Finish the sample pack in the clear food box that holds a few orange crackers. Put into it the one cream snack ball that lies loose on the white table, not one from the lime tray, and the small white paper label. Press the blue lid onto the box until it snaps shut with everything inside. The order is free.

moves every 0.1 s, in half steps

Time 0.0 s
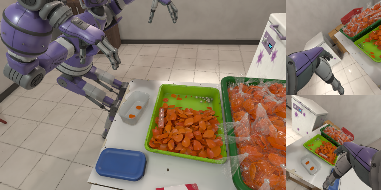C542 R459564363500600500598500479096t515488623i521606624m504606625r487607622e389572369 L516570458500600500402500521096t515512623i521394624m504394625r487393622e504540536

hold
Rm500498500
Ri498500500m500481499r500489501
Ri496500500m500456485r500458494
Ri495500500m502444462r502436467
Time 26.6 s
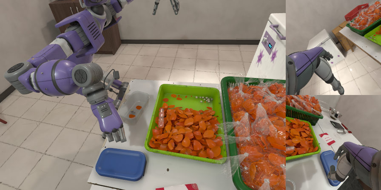C542 R468616328504600501539499408013t518528606i518566608m506544575r490540566e383579372 L522570487500600500402500521096t515512623i521394624m504394625r487393622e502545565

R494506446501574498500
R494506449501570498500
R494504456501562498500
R495502466500548500500
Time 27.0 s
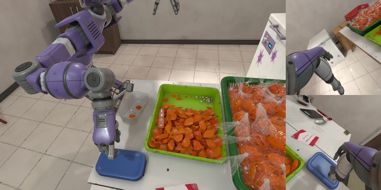C542 R467616318506600499489500401013t518528606i518566608m506544575r490540566e394577368 L522570487500600500402500521096t515512623i521394624m504394625r487393622e502545565

R496502476500534500500
R499502490500516500500
hold
hold
hold
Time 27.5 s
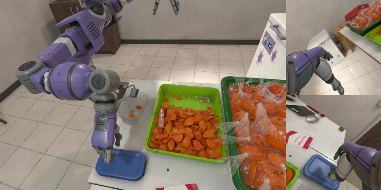C542 R466617315506600499479500402013t518528606i518566608m506544575r490540566e398576367 L522570487500600500402500521096t515512623i521394624m504394625r487393622e502545565

Rt500499501i499503501
Rt500488511i498517507m499503511r500500506
Rt500467515i500540507m498527534r498509529
Rt498447505i502548502m498565538r497547548
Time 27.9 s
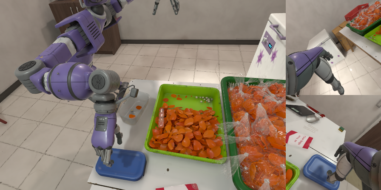C542 R466617315506600499479500402036t518515617i516584615m505548589r490540575e398576367 L522570487500600500402500521096t515512623i521394624m504394625r487393622e502545565

Rt497451492i505543493m499579521r494581534
Rt497467485i504525491m500557502r498574512
Rt499486489i503513494m500526494r502548490
Ri501505497m500511495r503520491
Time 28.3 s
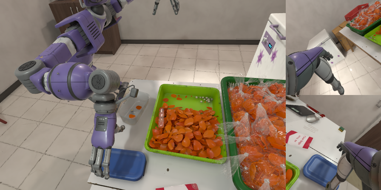C542 R466617315506600499479500402096t515464607i521629608m504625611r487625608e398576367 L522570487500600500402500521096t515512623i521394624m504394625r487393622e502545565

Rm500506497
R500510500t500507507i500495505m500496505r500495505
R501526498t500512510i500489510m500488510r500487510
R501544498t500512509i500487510m500488510r500487510
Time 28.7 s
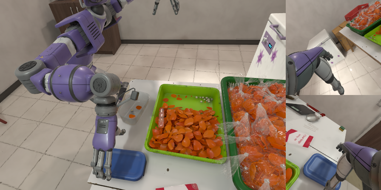C542 R467621315506600499479500402096t515472614i521623614m504621616r487621613e398576367 L522570487500600500402500521096t515512623i521394624m504394625r487393622e502545565

R500558500t500509505i500486509m500487508r500488508
R500564500t500505503i500492505m500494504r500495503
R500556500t500503502i500495503m500495503r500495503
R500540500t500503502i500497502r500498501
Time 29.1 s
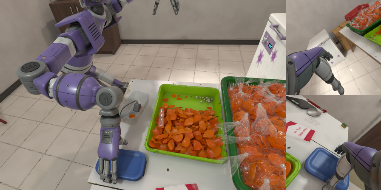C542 R467633315506600499479500402096t515479619i521612621m504612622r488613618e398577367 L522570487500600500402500521096t515512623i521394624m504394625r487393622e502545565

R500530500i500499500m500499500
R500518500t500499498i500496501m500498500
R500508500t500495497i500499500m500499500
R500502500t500501500i500502499m500501500
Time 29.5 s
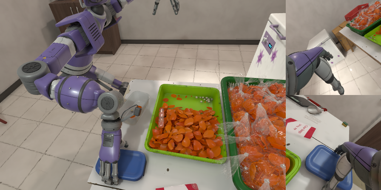C542 R467637315506600499479500402096t515478617i521610621m504611622r488612619e399577367 L522570487500600500402500521096t515512623i521394624m504394625r487393622e502545565

Rt500507503i500501500m500500501
Rm500499500
Rm500499500
Rt500498500
Rt500501502i500497503m500496503r500496503
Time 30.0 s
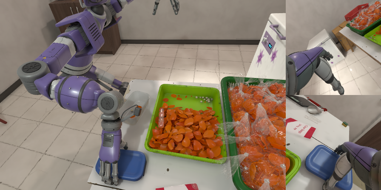C542 R467637315506600499479500402096t515486621i521610621m504610623r488612619e399577367 L522570487500600500402500521096t515512623i521394624m504394625r487393622e502545565

hold
Rt500505502i500496502m500496502r500495502
Rt500506502i500495502m500495500r500494501
Rt500505502m500495500r500494500
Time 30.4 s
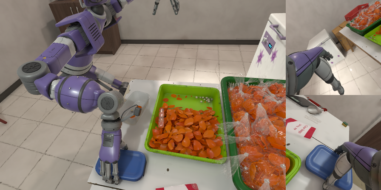C542 R467637315506600499479500402096t515487623i521607623m504606625r488607621e399577367 L522570487500600500402500521096t515512623i521394624m504394625r487393622e502545565

Rt500503501m500494500r500494500
Rt500498499i500503499m500494500r500495500
Rt500504501i500502499m500499500r500499500
Rt500511503i500498500m500499500r500499500
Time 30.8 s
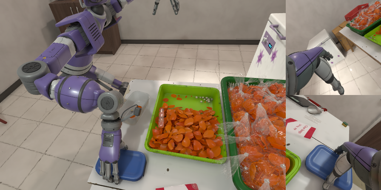C542 R467637315506600499479500402096t515486622i521607624m504601625r488601621e399577367 L522570487500600500402500521096t515512623i521394624m504394625r487393622e502545565

Rt500519505i500494502m500498501r500498500
R498492499t500518504i500493502m500495501r500497501
R493476496m500494501r500496501
R492454495t498513503m500493501r500495501
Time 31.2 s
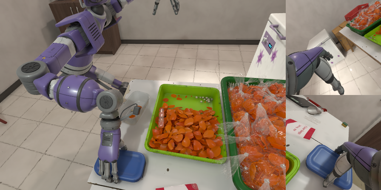C542 R466634315506600499479500402096t516492624i521604624m504603625r487603621e398577367 L522570487500600500402500521096t515512623i521394624m504394625r487393622e502545565

R493432496
R498416506500494500500
R502410527499482502500
R508426555499466502500
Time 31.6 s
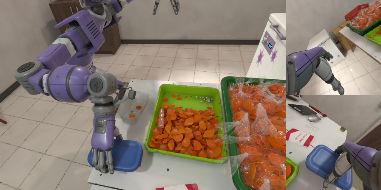C542 R465617317506600499485500401096t515491624i521604624m504602625r487602621e395577368 L522570487500600500402500521096t515512623i521394624m504394625r487393622e502545565

R514460582501450503500
R520486600501440503500e459510512
R523496606498436503500
R522500608495436504500
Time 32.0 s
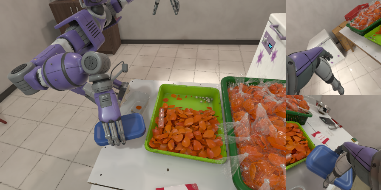C542 R469611337504600499527498404096t515491624i521604624m504602625r487602621e387580370 L522570487500600500402500521096t515512623i521394624m504394625r487393622e502545565

R522500608494438501500
R522502608493438500500
R523502606488438500500
R521504605487440499500e483500508
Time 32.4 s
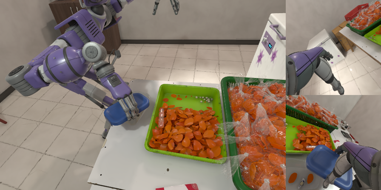C542 R474611360504600493567492427096t515491624i521604624m504602625r487602621e382583373 L522570487500600500402500521096t515512623i521394624m504394625r487393622e502545565

R519504597487444499500
R513512577491456499500
R508522543496474500500
R505524518500490500500
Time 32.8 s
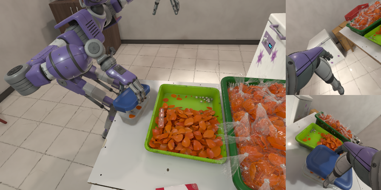C542 R477613376508599486587486452096t515491624i521604624m504602625r487602621e380583374 L522570487500600500402500521096t515512623i521394624m504394625r487393622e502545565

R502516508500496500500
R501508506
R501504503t498513503m501494501r501495501
hold
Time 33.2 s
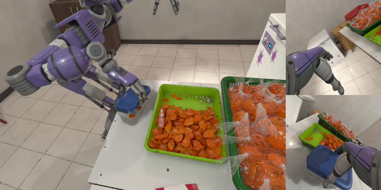C542 R477615377509599486588486454096t515491624i521604624m504602625r487602621e380583374 L522570487500600500402500521096t515512623i521394624m504394625r487393622e502545565

hold
hold
R496516502502496501500i499496501
R493530503503496502500
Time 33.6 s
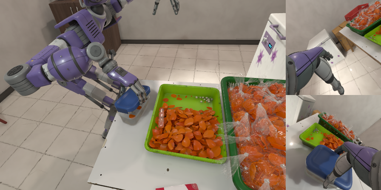C542 R477617377508599487588487455096t515491624i521603624m504602626r488602621e379583374 L522570487500600500402500521096t515512623i521394624m504394625r487393622e502545565

R496530502
R501522498500498500500
R508512495
R510504492
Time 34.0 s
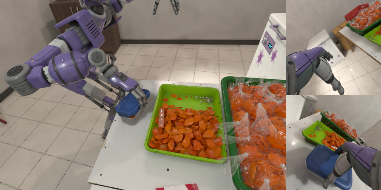C542 R477622377508599488589487456096t515491624i521603624m504602626r488602621e378583375 L522570487500600500402500521096t515512623i521394624m504394625r487393622e502545565

R507500488
R502500485
R499500487503500502500
R497502489507500504500
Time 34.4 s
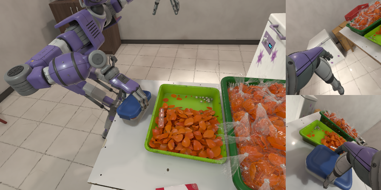C542 R478622375507599489589489456096t515491624i521603624m504602626r488602621e379583374 L522570487500600500402500521096t515512623i521394624m504394625r487393622e502545565

R500506493510500506500
R502508497514500509500
R502508497514500509500
R502506497512500507500
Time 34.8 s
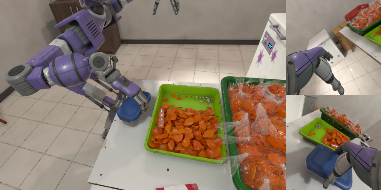C542 R478624374502600498589498455096t515491624i521603624m504602626r488602621e381582373 L522570487500600500402500521096t515512623i521394624m504394625r487393622e502545565

R501504498508500505500
hold
hold
R500508500t499517503i500495502m500494500
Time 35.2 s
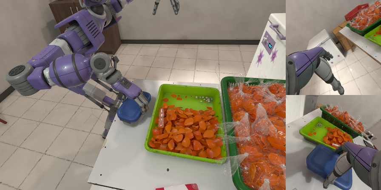C542 R478624374499600502589502455096t515491624i521603624m504602626r488602621e382582373 L522570487500600500402500521096t515512623i521394624m504394625r487393622e502545565

R500518500t499526504i500490503m500491500r501493501
R500524500t500528504i500488503
R497530501t500531503i500485504m500488500
R497538501t501533503i500484504r500495501
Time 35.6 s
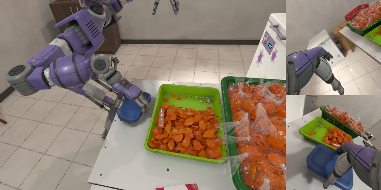C542 R478626374501600501589500455096t514490624i521604625m504601625r488601621e381582373 L521570488500600500402500521096t515512623i521394624m504394625r487393622e502545565

R497544501
Ri500483504r500495501
R496538500
hold
hold
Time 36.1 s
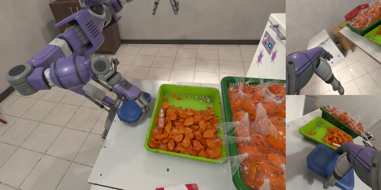C542 R479626374502600500589499455096t514490623i520605624m503600625r488600621e381582373 L521570488500600500402500521096t515512623i521394624m504394625r487393622e502545565

R496526500
R496512500e501492498
R496500500
R496490500
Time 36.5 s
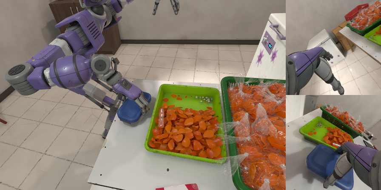C542 R478626374500600501590501455096t514491624i521605624m504601625r488601622e382582373 L522570487500600500402500521096t515512623i521394624m504394625r487393622e502545565

R497480501
R500474500
R500482500
R500494500
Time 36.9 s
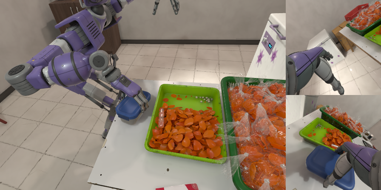C542 R478622374499600502589501455096t515492624i521604625m503601625r487601622e382582373 L522570487500600500402500521096t515512623i521394624m504394625r487393622e502545565

hold
hold
R500508500t499531503
R500516500
R500520500
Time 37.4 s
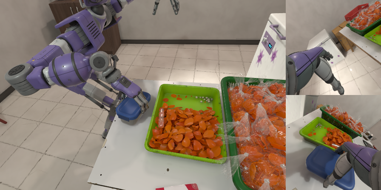C542 R478623374499600502589502455096t515492624i521604625m503601625r487601622e382582373 L522570487500600500402500521096t515512623i521394624m504394625r487393622e502545565

R500518500
hold
hold
hold
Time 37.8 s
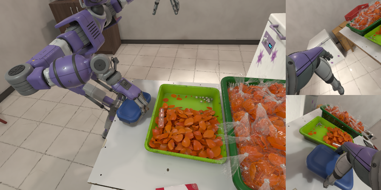C542 R478625374500600502589501455096t515491624i521604625m503601625r487601622e381582373 L522570487500600500402500521096t515512623i521394624m504394625r487393622e502545565

R500504500t499517503i500491503m501494501r500497500
Rt500502500i500499500m500499500r500499500
Rt500499500i500501500m500501500r500501500
Rt500499500i500501499m500502500r500502500
Rt500499500i500502499m500502500r500503500
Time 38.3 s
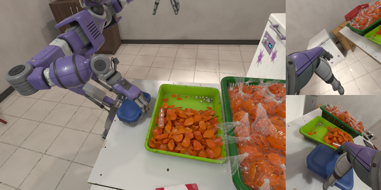C542 R478626374500600502589501455096t514487623i521607624m503602625r487602621e381582373 L522570487500600500402500521096t515512623i521394624m504394625r487393622e502545565

Ri500502498m500503500r500503500
Rt501494497i500508495m500509497r500509497
Rt501492495i500508495m500509496r500509496
Ri500506497
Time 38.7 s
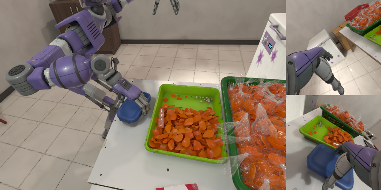C542 R478626374499600502589502455096t515483621i521613619m503610623r487610619e382582373 L522570487500600500402500521096t515512623i521394624m504394625r487393622e502545565

Rt500497498i500501500r500503499
R500490500t500501500i500498502
R500470500t500501501
R500446500
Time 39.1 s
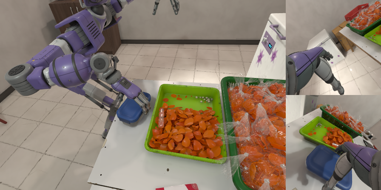C542 R478623374499600502589501455096t515481619i521613620m503613621r487613618e382582373 L522570487500600500402500521096t515512623i521394624m504394625r487393622e502545565

R496424502
R491410506
R485408509
R482424510e513488494
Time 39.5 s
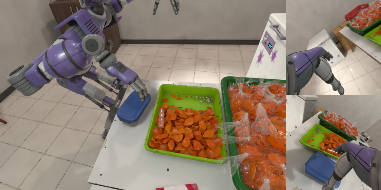C542 R476605375499600502589501455096t515481619i521613620m503613621r487613618e384582372 L522570487500600500402500521096t515512623i521394624m504394625r487393622e502545565

R484442507
R490464505
R496482502
hold
